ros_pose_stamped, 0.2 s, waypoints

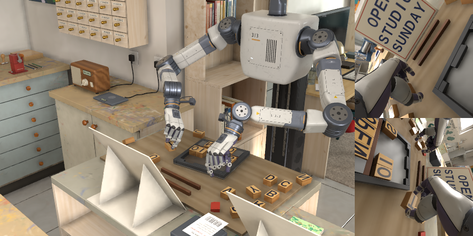R 555 -139 77, 34 -14 -93, 35 94 -1, 24, tips 15 19 124, 14 74 125, 6 43 64, -10 41 57, -21 40 52. L 583 135 69, 7 20 -98, -96 29 -1, 33, tips 15 -14 124, 15 -80 125, 7 -44 74, -10 -40 65, -21 -38 59. Base. Camera 1596 930 825, -65 -65 -39, -70 72 -2
right_pose: {position: {x: 0.5548, y: -0.1386, z: 0.0768}, orientation: {x: 0.175, y: 0.966, z: -0.038, w: 0.184}}
right_gripper: {position: 0.0242}
right_thumb: {thumb_x: 0.0150, thumb_y: 0.0192, thumb_z: 0.1244}
right_index: {index_x: 0.0140, index_y: 0.0736, index_z: 0.1252}
right_middle: {middle_x: 0.0064, middle_y: 0.0431, middle_z: 0.0643}
right_ring: {ring_x: -0.0095, ring_y: 0.0413, ring_z: 0.0573}
right_little: {little_x: -0.0213, little_y: 0.0400, little_z: 0.0523}
left_pose: {position: {x: 0.5826, y: 0.1351, z: 0.0685}, orientation: {x: -0.593, y: 0.798, z: 0.060, w: 0.088}}
left_gripper: {position: 0.0330}
left_thumb: {thumb_x: 0.0149, thumb_y: -0.0138, thumb_z: 0.1242}
left_index: {index_x: 0.0150, index_y: -0.0795, index_z: 0.1254}
left_middle: {middle_x: 0.0067, middle_y: -0.0439, middle_z: 0.0737}
left_ring: {ring_x: -0.0102, ring_y: -0.0401, ring_z: 0.0654}
left_little: {little_x: -0.0214, little_y: -0.0382, little_z: 0.0586}
base: {forward: 0.0000, left: 0.0000, turn_left: 0.000}

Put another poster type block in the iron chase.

right_pose: {position: {x: 0.5293, y: -0.0905, z: 0.0779}, orientation: {x: 0.304, y: 0.933, z: -0.062, w: 0.182}}
right_gripper: {position: 0.0096}
right_thumb: {thumb_x: 0.0165, thumb_y: 0.0360, thumb_z: 0.1212}
right_index: {index_x: 0.0169, index_y: 0.0564, index_z: 0.1217}
right_middle: {middle_x: 0.0064, middle_y: 0.0441, middle_z: 0.0627}
right_ring: {ring_x: -0.0105, ring_y: 0.0421, ring_z: 0.0566}
right_little: {little_x: -0.0211, little_y: 0.0405, little_z: 0.0519}
left_pose: {position: {x: 0.6257, y: 0.2035, z: 0.0683}, orientation: {x: -0.522, y: 0.841, z: 0.073, w: 0.123}}
left_gripper: {position: 0.0331}
left_thumb: {thumb_x: 0.0150, thumb_y: -0.0136, thumb_z: 0.1242}
left_index: {index_x: 0.0150, index_y: -0.0797, index_z: 0.1255}
left_middle: {middle_x: 0.0067, middle_y: -0.0438, middle_z: 0.0735}
left_ring: {ring_x: -0.0103, ring_y: -0.0401, ring_z: 0.0660}
left_little: {little_x: -0.0212, little_y: -0.0391, little_z: 0.0593}
base: {forward: 0.0000, left: -0.0001, turn_left: 0.000}
